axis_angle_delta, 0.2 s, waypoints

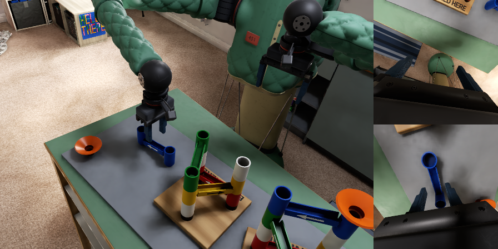R 777 -26 100, 0 0 -100, 100 -10 0, 46. L 555 239 277, 0 0 -100, 0 -100 0, 110. Camera 1280 435 742, -62 -43 -66, -61 79 6

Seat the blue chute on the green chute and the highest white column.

right position: 0.0 -0.1 0.1; rotation: -0.28 -0.55 -0.79 0.2
left position: 0.0 -0.1 0.0
